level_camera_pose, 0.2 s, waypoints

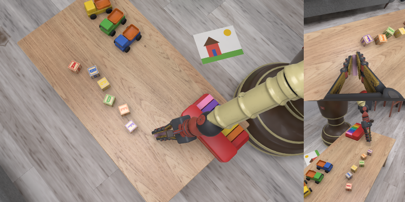R 37 1057 134, -55 83 -2, -29 -18 94, 15. Camera 1129, 0 97 25, 100 -1 0
R509764284445583498471482594015

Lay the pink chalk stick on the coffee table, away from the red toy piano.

R506764270445583493462483591008
